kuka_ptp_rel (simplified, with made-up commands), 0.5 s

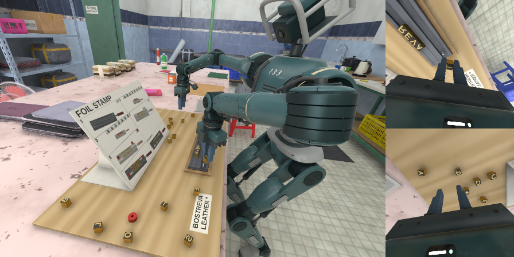R joints 101 60 -107 109 -88 81 -106, 436 -286 101, 1 0 -100, 46 89 0, 32. L joints 107 48 -115 127 -89 74 -77, 355 175 92, 1 1 -100, -45 89 0, 17. Torso joints 302. Base. Camera 476 671 480, -10 -87 -48, -99 9 6

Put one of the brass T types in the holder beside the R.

R: PTP_REL {A1 0.06, A2 -0.05, A3 0.03, A4 0.10, A5 -0.01, A6 0.08, A7 0.15}
L: PTP_REL {A1 -3.36, A2 -24.02, A3 4.80, A4 -11.49, A5 3.26, A6 -1.67, A7 53.42}
L: GRIP(9.4)
